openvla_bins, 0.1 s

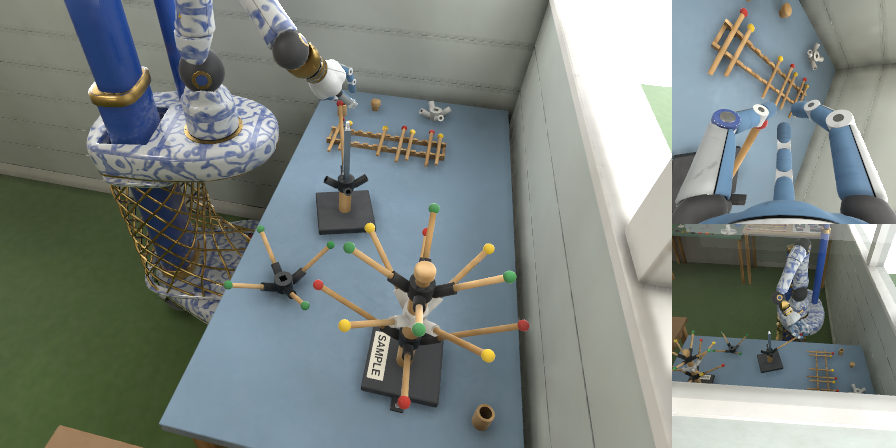R 30 -320 1156, 49 13 86, 87 -15 -47, 21, tips 0 -18 147, 16 9 147, -16 9 146. Base. Camera 819, 1 -70 -71

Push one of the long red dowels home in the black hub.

127 131 125 131 125 126 36 128 128 128 128 128 128 128 128 128 128 128 128
